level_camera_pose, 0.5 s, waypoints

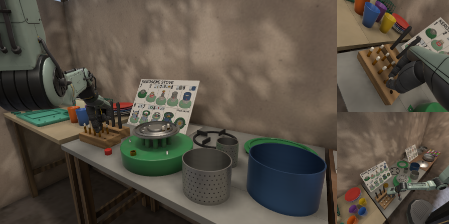R -325 272 818, 0 100 0, 13 0 99, 0, tips 19 41 149, 22 66 151, 8 53 89, -14 48 79. Base. Camera 357, -1 25 97, 100 3 0
R419568454500600500513500599000t500500500i500500500m500500500r500500500 B500500500

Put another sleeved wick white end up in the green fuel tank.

R419560454500600500513500599000t501511496i502488496m500499492r500500494
